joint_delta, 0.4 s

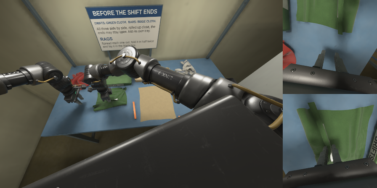R joints 83 -19 -122 50 -62 14 81, 543 64 34, 0 0 -100, 99 -12 0, 15. L joints 92 23 -122 79 -59 7 40, 584 248 72, 0 0 -100, -95 30 0, 30. Torso joints 838. Base. Head -23 57. Camera 114 -27 671, 50 -21 -84, -39 -92 0

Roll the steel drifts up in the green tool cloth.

R521505510500486514495507 B500500500 E501500
